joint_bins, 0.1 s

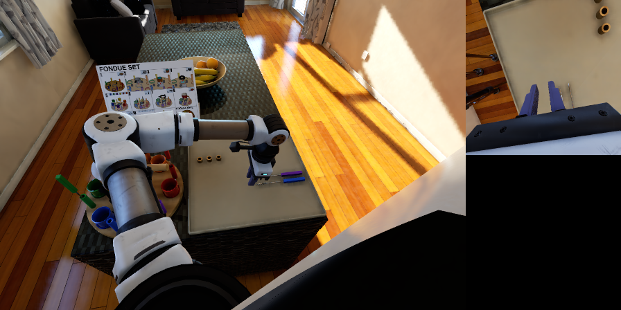R joints -8 94 102 115 94 89 -173, 557 -292 848, 10 18 -98, 92 -40 2, 21. Torso joints 648. Base. Camera 238 -38 1436, 57 -33 -76, -50 -87 0

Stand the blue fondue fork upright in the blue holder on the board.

143 97 108 112 151 167 130 49 126 128 128 128
